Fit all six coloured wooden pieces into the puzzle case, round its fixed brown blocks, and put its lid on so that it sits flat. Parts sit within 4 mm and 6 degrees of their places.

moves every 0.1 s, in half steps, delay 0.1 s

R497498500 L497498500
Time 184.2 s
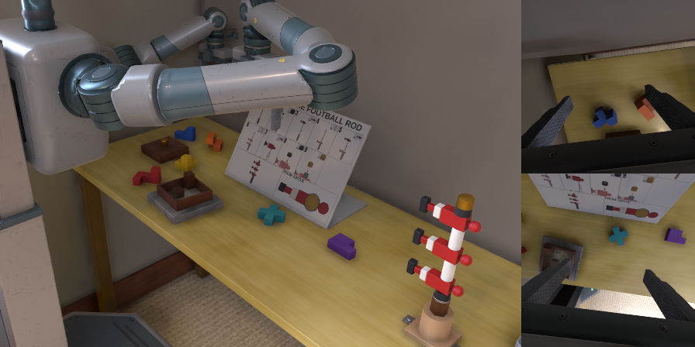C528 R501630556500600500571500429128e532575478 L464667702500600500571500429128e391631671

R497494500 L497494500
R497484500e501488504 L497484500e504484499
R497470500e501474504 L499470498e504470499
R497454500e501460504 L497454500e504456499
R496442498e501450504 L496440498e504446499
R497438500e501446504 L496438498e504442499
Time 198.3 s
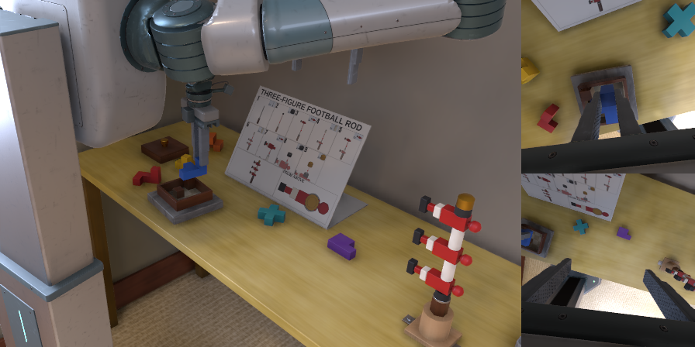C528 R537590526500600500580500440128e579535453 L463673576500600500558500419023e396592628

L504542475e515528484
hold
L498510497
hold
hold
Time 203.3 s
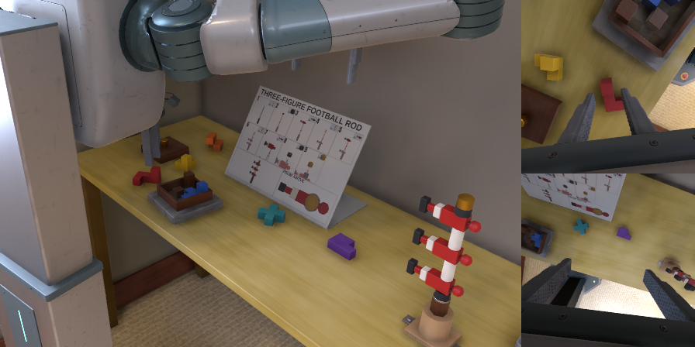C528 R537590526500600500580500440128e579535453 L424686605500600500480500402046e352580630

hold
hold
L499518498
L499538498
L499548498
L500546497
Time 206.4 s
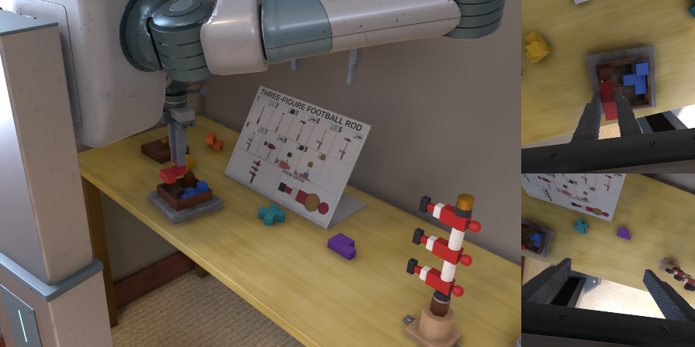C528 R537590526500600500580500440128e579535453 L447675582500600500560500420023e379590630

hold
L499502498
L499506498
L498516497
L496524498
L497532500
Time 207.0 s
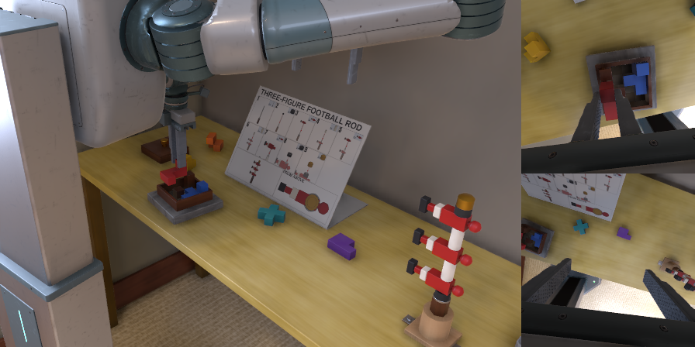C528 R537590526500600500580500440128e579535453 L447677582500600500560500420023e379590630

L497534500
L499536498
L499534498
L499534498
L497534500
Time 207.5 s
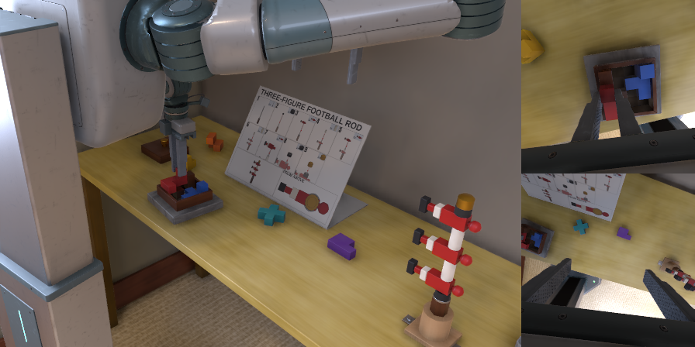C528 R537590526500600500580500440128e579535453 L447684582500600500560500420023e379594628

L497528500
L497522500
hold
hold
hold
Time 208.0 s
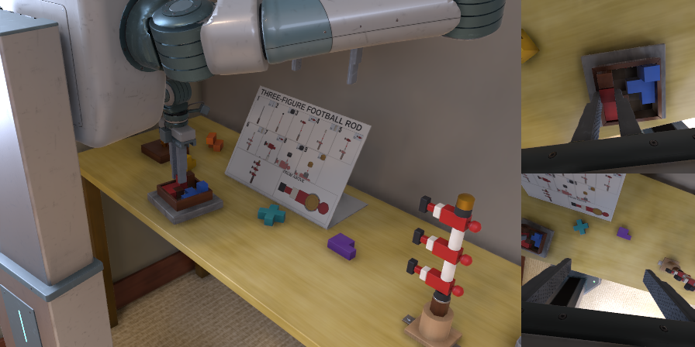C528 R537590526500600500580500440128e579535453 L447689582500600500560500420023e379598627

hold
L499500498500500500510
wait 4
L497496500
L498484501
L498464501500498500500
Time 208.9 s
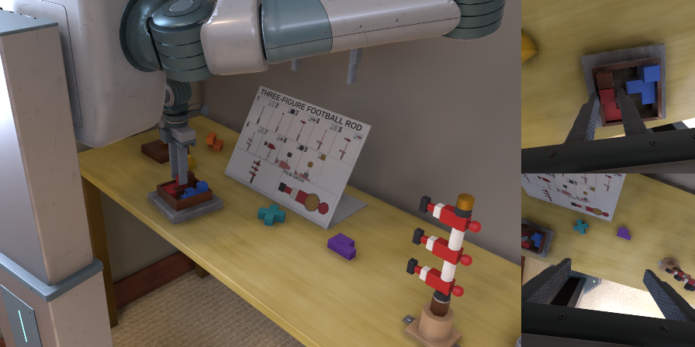C528 R537590526500600500580500440128e579535453 L447689582500600500560500420033e379598627

L498446514500482500500e492468513
L497438532500452500500e478466514
L495444556500420500513e463472510
L494458575500396500500e451484505
L494474585500384500500e450492500
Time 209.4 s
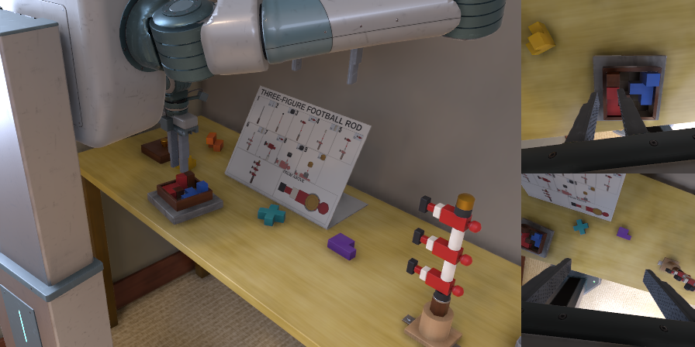C528 R537590526500600500580500440128e579535453 L447680586500600500575500434038e376593629

L493488590500380500500e452500496
L494496592500378500500e458504494
L493502593500378500500e462508493
L494508592502378499500e470510493
L493514590502378499500e474514492
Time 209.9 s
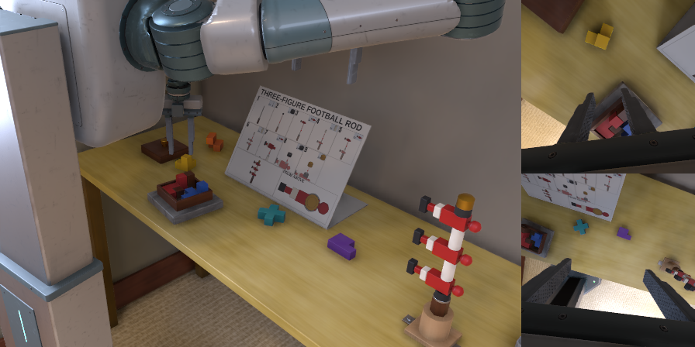C528 R537590526500600500580500440128e579535453 L446677604500600499599500510046e366592629

L495522586502378499500e483518490
L494532582502382499500
L494536572502402499500
L493538558501434502500
L496528541501464502500
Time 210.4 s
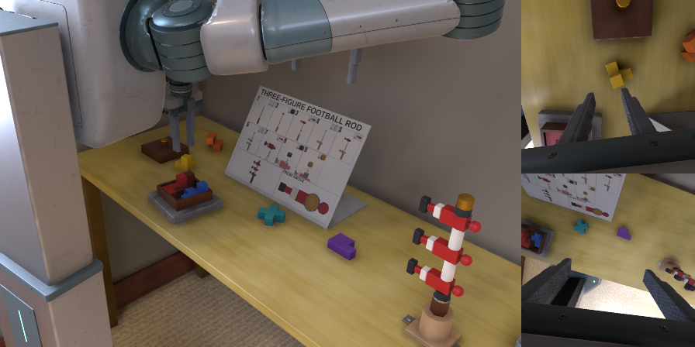C528 R537590526500600500580500440128e579535453 L445682621500600500560500580046e362596627

L498516521
L499506508502494499500
hold
hold
hold
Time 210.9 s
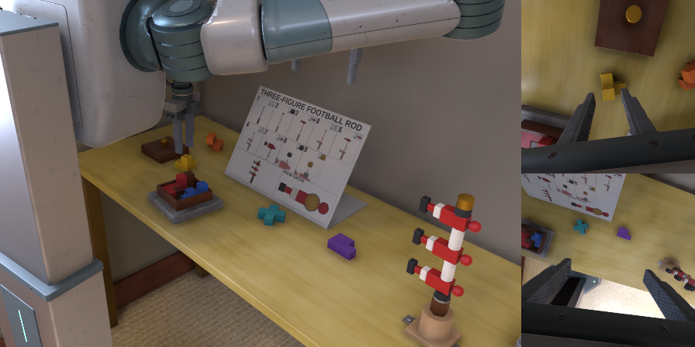C528 R537590526500600500580500440128e579535453 L445686627500600500547500588046e362598626

hold
hold
L500498497
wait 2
L499520498
L499538498500502500500
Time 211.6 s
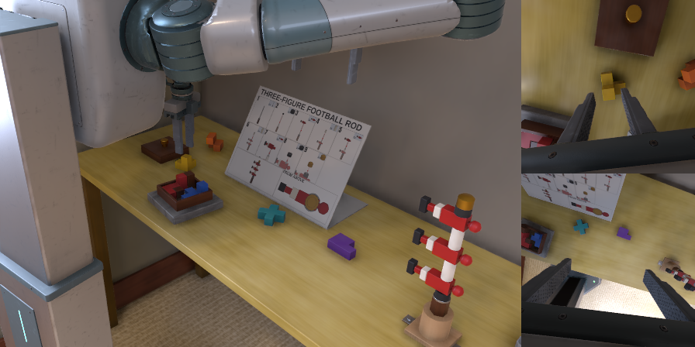C528 R537590526500600500580500440128e579535453 L445686626500600500547500588046e362598626

L499550498
L499546498
L499532498
L497518500502500499460
L499506498502500499460
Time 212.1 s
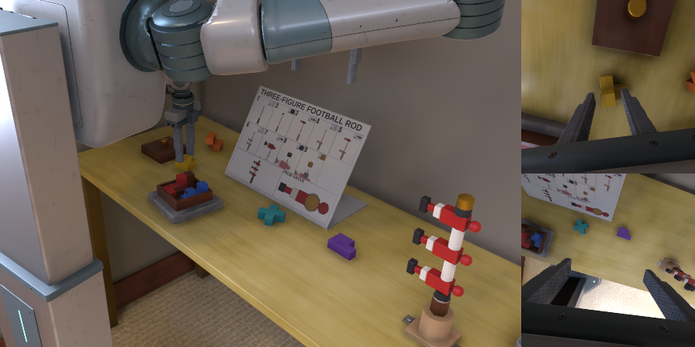C528 R537590526500600500580500440128e579535453 L445694627500600500547500588046e364602624

L499500498500500500474
hold
L499498498
L499480498e500486507
L499456498
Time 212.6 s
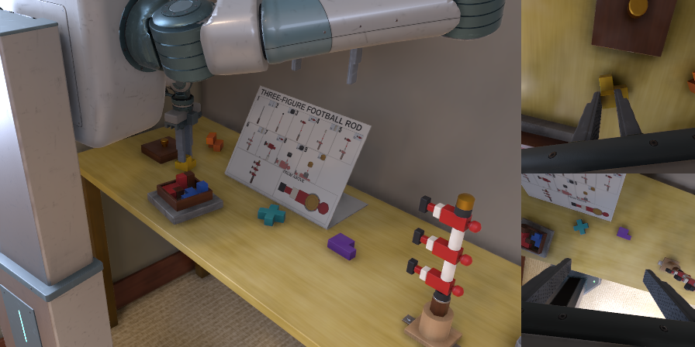C528 R537590526500600500580500440128e579535453 L445695627500600500547500588023e364602624

L499426498500506500500
L499408496500516500500
L501410492500546500500
L502420483500576500500e502452519
L505436476500598500500e509454518
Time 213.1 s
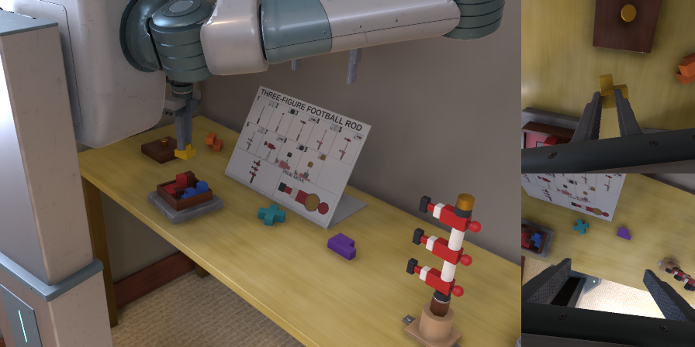C528 R537590526500600500580500440128e579535453 L445682626500600500555500584023e362596627

L507448470500610500500e513458518
L508458461500614500500
L511466454498616501500
L511474449498618501500
L513480448500618500500e530480510
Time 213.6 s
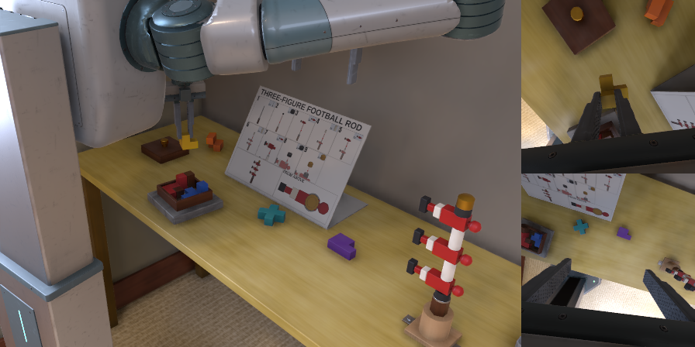C528 R537590526500600500580500440128e579535453 L447672620500600500597500526023e363588630

L515486446500618500500e532482509
L515490446500616500500e534482509
L515494444498616501500e536486508
L513496445498616501500e538488507
L512496443500616500500e539488506
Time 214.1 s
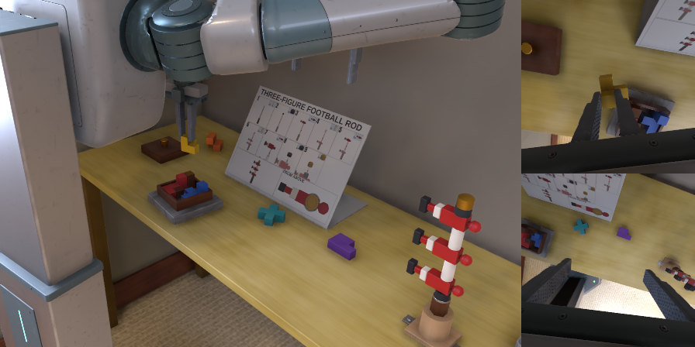C528 R537590526500600500580500440128e579535453 L450669610500600500585500447023e369585631

L513498445500616500500e542488506
L513498445500616500500e546486505
L513498445500618500500
L515498444499618498500
L512500443499618498500
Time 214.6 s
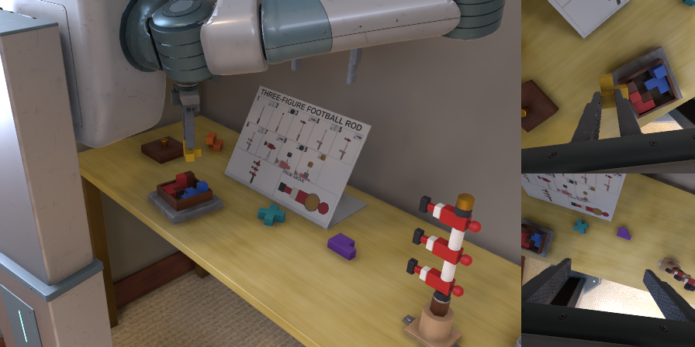C528 R537590526500600500580500440128e579535453 L453669599500600500520500402023e378582633

L513502445500616500500
L513504445500616500500e558482501
L515512441500610500500
L515518441500600500500
L511526449500570500500
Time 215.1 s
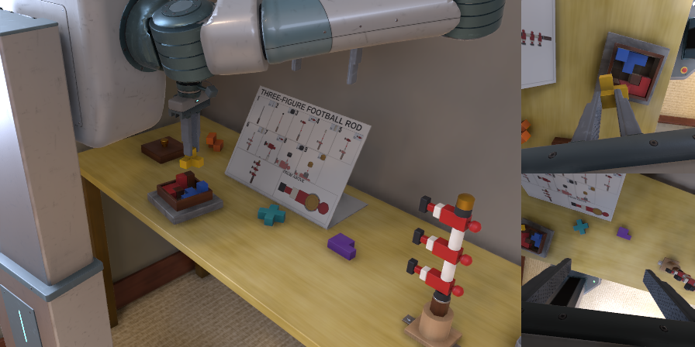C528 R537590526500600500580500440128e579535453 L456670588500600500443500418023e388579633

L507528462500540500500
L503522478
L500512490
hold
hold
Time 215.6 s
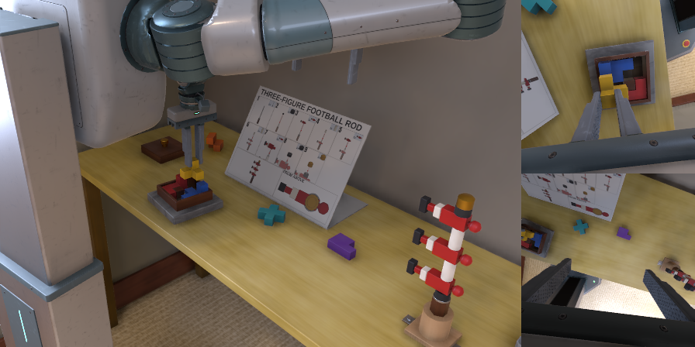C528 R537590526500600500580500440128e579535453 L458675580500600500421500439023e395582631

hold
L496502501500502500500
L495506504
L495516504
L496526501
L497532500
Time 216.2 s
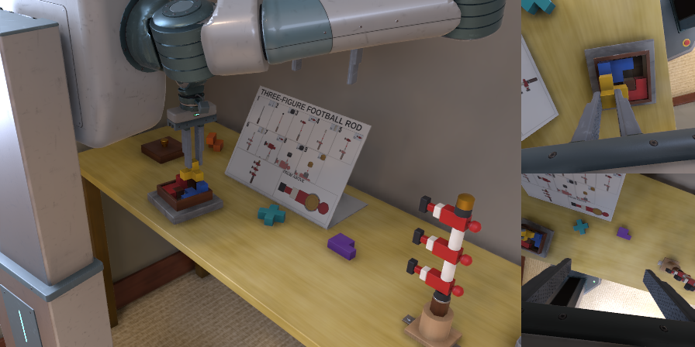C528 R537590526500600500580500440128e579535453 L458676581500600500420500440023e395582631

L496536498
L499536498
L499534498
L499534498
L497534500
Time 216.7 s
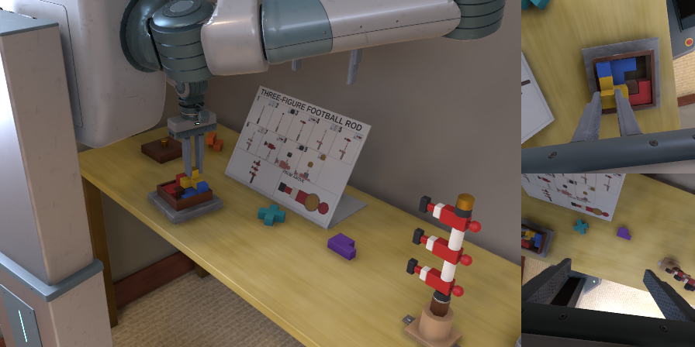C528 R537590526500600500580500440128e579535453 L458683581500600500420500440023e395587630

L497528500
L497520500
L497512500
hold
hold
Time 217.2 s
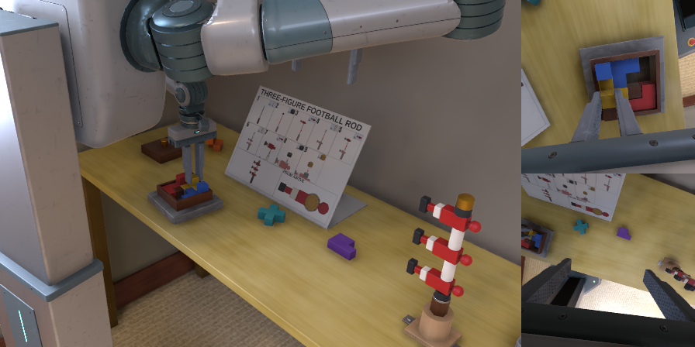C528 R537590526500600500580500440128e579535453 L457689581500600500420500440023e395590629

hold
L497500500500500500510
hold
hold
L499498498
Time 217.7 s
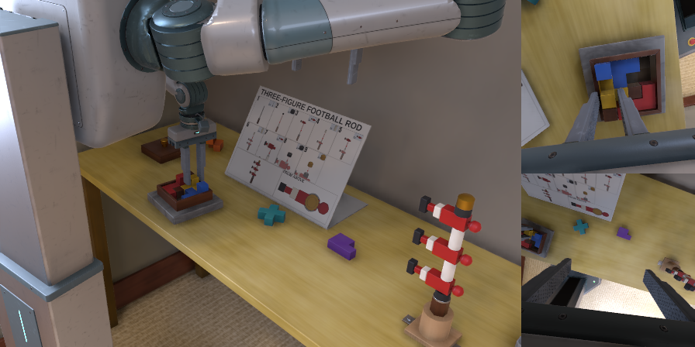C528 R537590526500600500580500440128e579535453 L457689581500600500420500440033e394591629

hold
L499496498
L497486500
L498466501
L499446518500504500500
L500434547500510500500
L503440583500520500513e471428524
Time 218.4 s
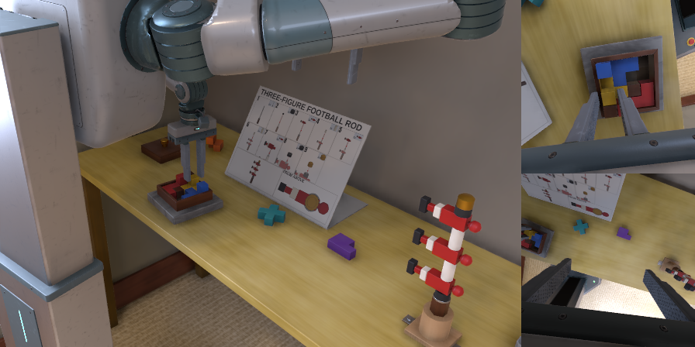C528 R537590526500600500580500440128e579535453 L458685581500600500420500440033e394588629

L504456612500530500500e462430523
L504476632500536500500e466438518
L506488641500540500500
L507494645500540500500
L507496645502542499500
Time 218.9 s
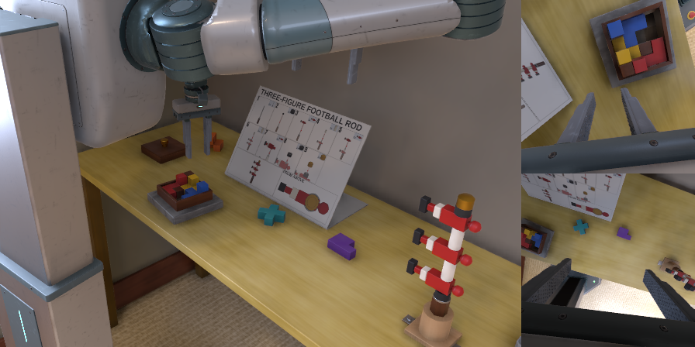C528 R537590526500600500580500440128e579535453 L459677603499600500410499457046e388575634

L505498646502542499500
L505498644502542499500
L505498646502542499500
L505500644502544499500
L505504644502544499500e523504498
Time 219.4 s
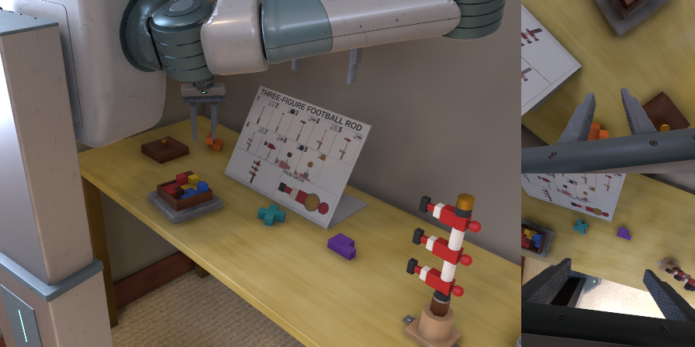C528 R537590526500600500580500440128e579535453 L460677632499600500401499484046e385571635

L506512641502542499500e536514495
L506524631502538499500e546526491
L504534612502530499500e548538487
L503540588502522499500e552542486
L501538562
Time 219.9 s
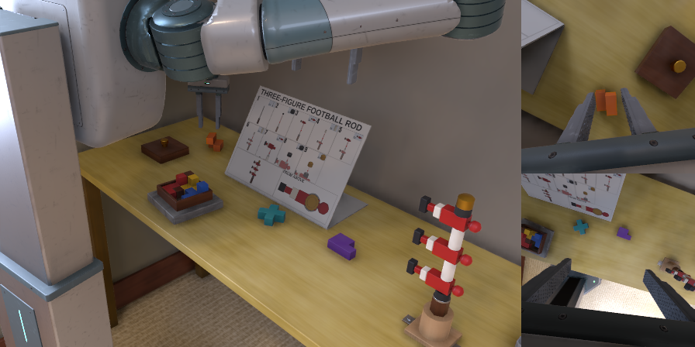C528 R537590526500600500580500440128e579535453 L462681659500600499401500511046e390574633

L502528539
L499516518
hold
hold
hold
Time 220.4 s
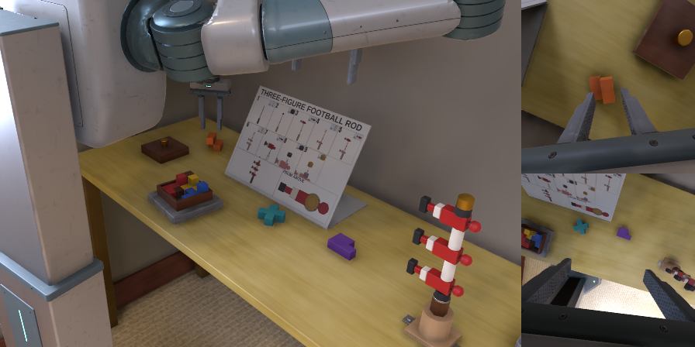C528 R537590526500600500580500440128e579535453 L463686668500600500401500517046e395579632

hold
L499520498500502500500
L499538498
L499550498
L497546500
L497530500
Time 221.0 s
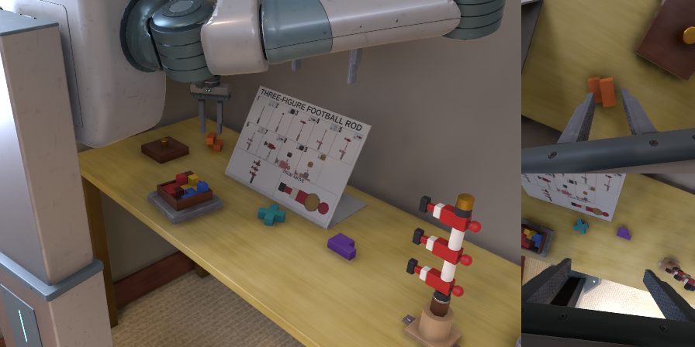C528 R537590526500600500580500440128e579535453 L463691668500600499402500518046e397583631

L499518498500500500460
L499506498502500499460
L499500498500500500474
hold
L499496498
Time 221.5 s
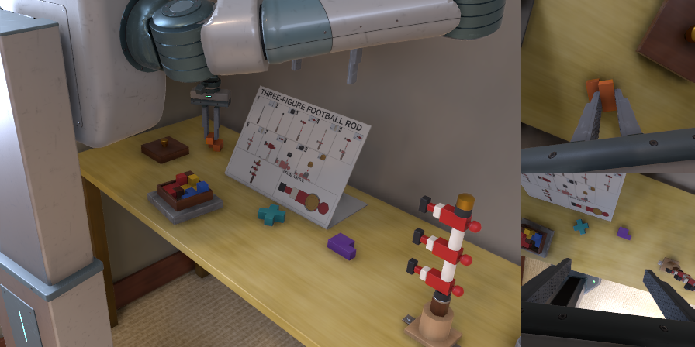C528 R537590526500600500580500440128e579535453 L463695668500600500402500518024e399586629

L498478497
L498454497
L498418497502496499500e479446518
L497392490500490500500
L494384465500472500500
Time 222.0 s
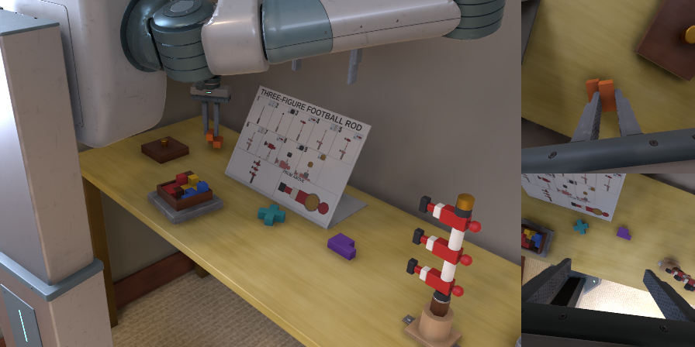C528 R537590526500600500580500440128e579535453 L463690668500600500402500517024e396582631

L491390434498452501500
L488418401500432500500
L485446376498418501500e456452511
L483472360498410501500
L483486355497406500500
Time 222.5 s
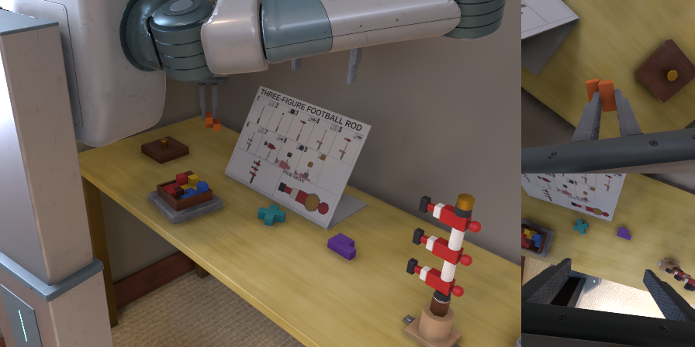C528 R537590526500600500580500440128e579535453 L461671655500600501401500484024e386568635

L482494353497404500500
L484498352497402500500
L482500353498402501500
L484500352498404501500
L484498352498404501500e512526496
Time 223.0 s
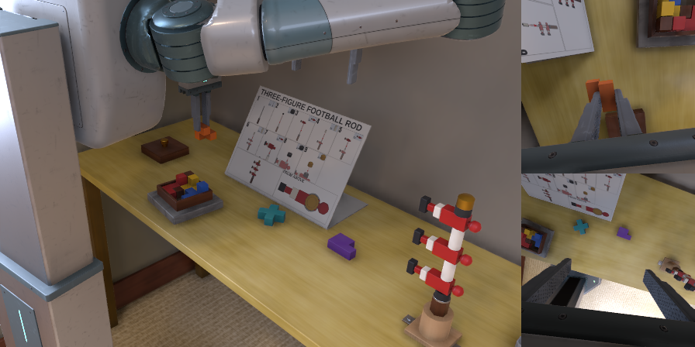C528 R537590526500600500580500440128e579535453 L458669627500600501431500427024e381567635

L484498352499404498500e521528494
L483498355499404498500
L483500355499404498500
L483500355497404500500
L483500355498404501500
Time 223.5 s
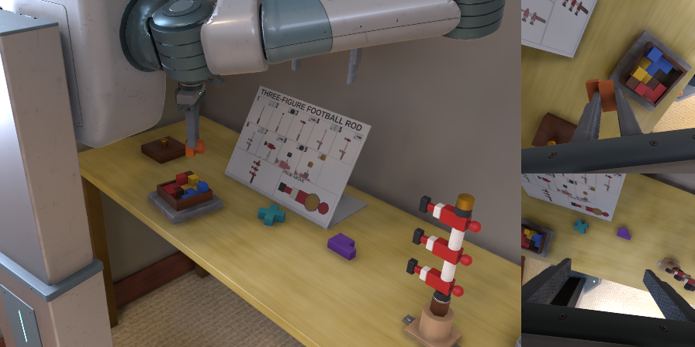C528 R537590526500600500580500440128e579535453 L455669598500600501490501400024e384573634

L485506356498406501500
L485514361500412500500
L487530382500430500500e550584467
L489544406499450498500e539578466
L491550439499472498500
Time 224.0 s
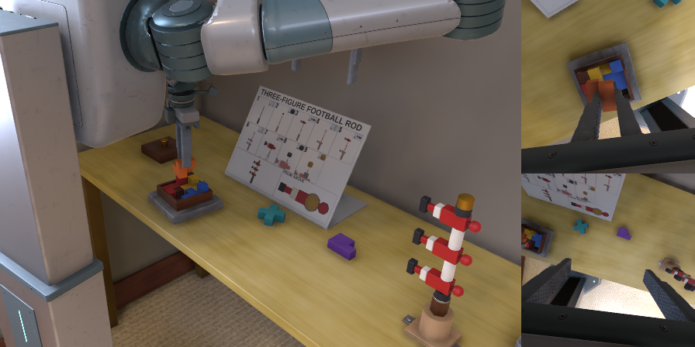C528 R537590526500600500580500440128e579535453 L452672570500600501550501413024e394589629

L494548465
L496532485
L496518495
hold
hold
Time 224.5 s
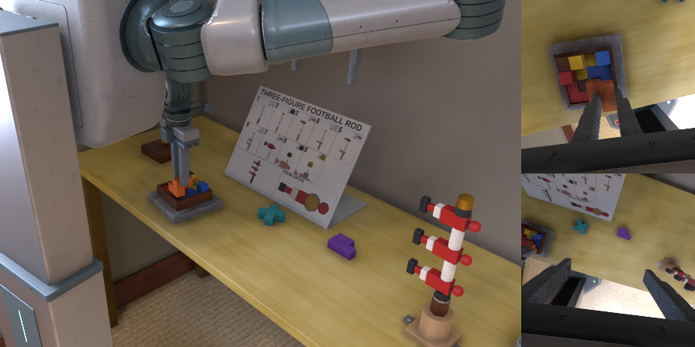C528 R537590526500600500580500440128e579535453 L452680562500600500560500420024e397598625

hold
hold
L499502498500498500500
L499506498
L499514498
L497520500
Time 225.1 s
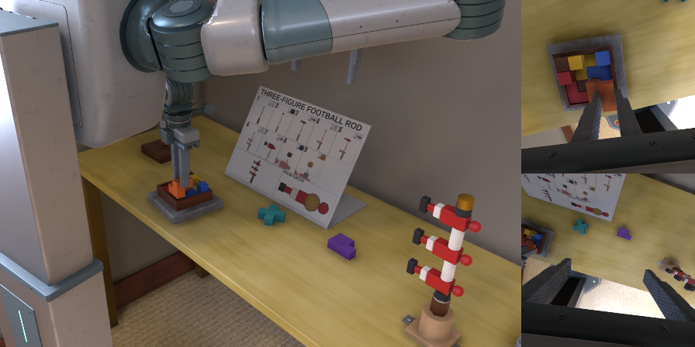C528 R537590526500600500580500440128e579535453 L452681562500600500561500420024e397599625

L497526500
L497526500
L497528500
L497526500
L497524500
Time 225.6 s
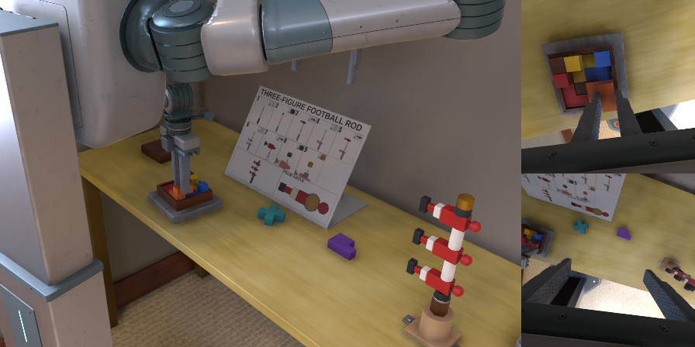C528 R537590526500600500580500440128e579535453 L452686562500600500561500421024e396601624

L499518498
hold
hold
hold
R502520499500504500460 L497500500500500500510
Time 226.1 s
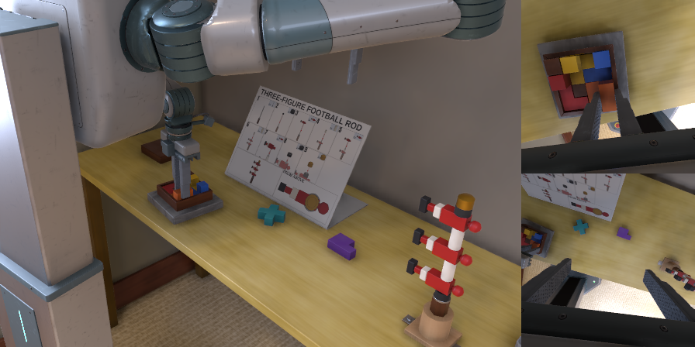C528 R537590526500600500580500440128e579535453 L452689562500600500561500420024e395603623

R508546497500510500460
R514582495500526500460
R521608494500546500483 L499494498
R525628494500564500500e506558481 L499478498
R525638494500576500500e504560485 L496458505
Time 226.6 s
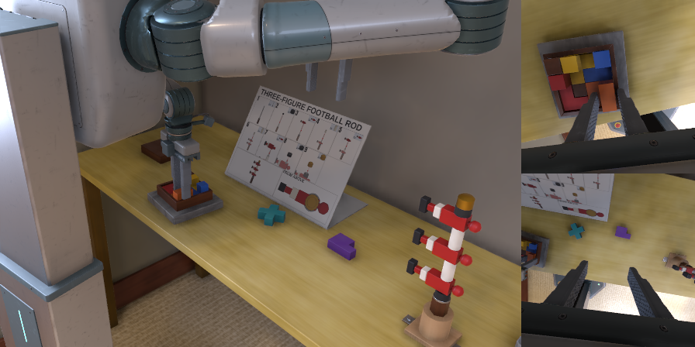C528 R540603526500600500569500428071e580541452 L451689562500600500561500420034e395603623

R527642492500582497500e504564485 L489440528
R527642492500586497500e504566485 L480434560500498500515
R527644492502586499500e499566488 L468448594
R525644494502586499500e498566491 L462466616500496500500
R525644494502586499500e498564491 L457484630500496500500
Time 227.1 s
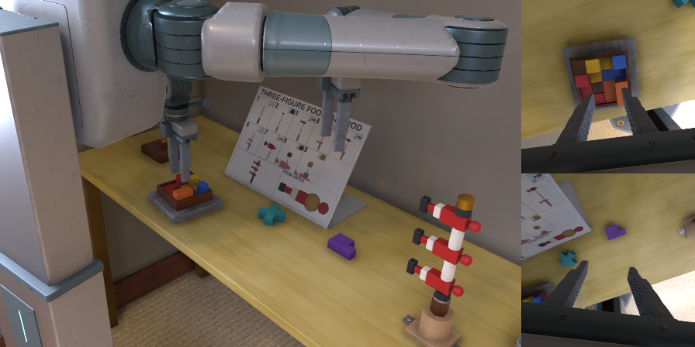C528 R546632524500600499519499402071e580553448 L449679572500600500561500421049e390595627

R527644492502586499500 L455492634500494500500
R528644491502586499500 L457496635e399444516
R530644493502584499500 L455498636500494500500e409450509
R532642493502584499500 L456498638e418454504
R536638491502582499500 L455498636500494500500e424462499
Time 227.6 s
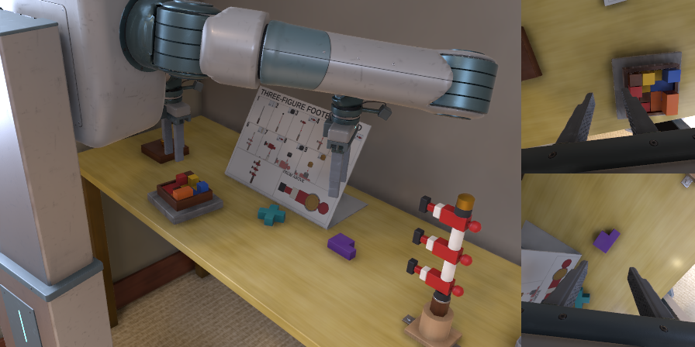C528 R552662523500600500460499408071e580567447 L441677599500600499564500423049e369583632

R537624490500570500500 L456498638502494499500e436464498
R537608490500554500500 L457498635502494499500
R532582493502534499500 L457498635
R525560494 L457502635500496500500
R516534495 L457508635503494500500
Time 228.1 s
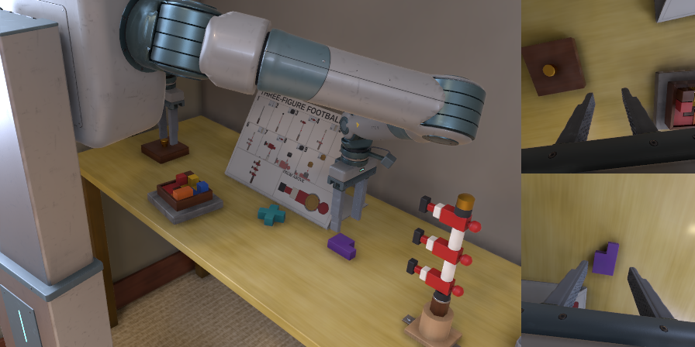C528 R559685522499600499427499432071e578578448 L432677626500600499566499425049e355576632

R508516497 L457516630503494500500
L463526613
L468536594e510510500
L477536570500498500500
L485532549
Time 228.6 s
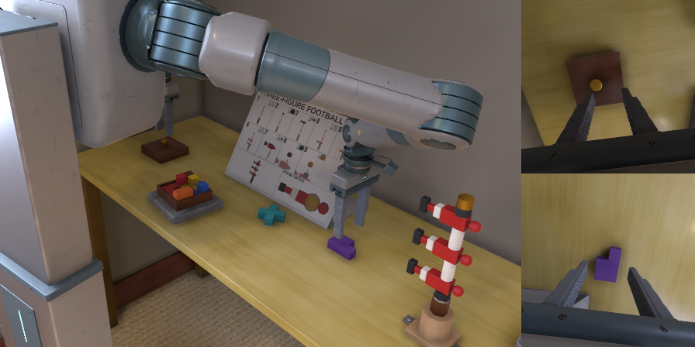C528 R561688521500600500426500433071e577580448 L425682650500600500569500427049e351575631

L490520527
hold
hold
hold
hold
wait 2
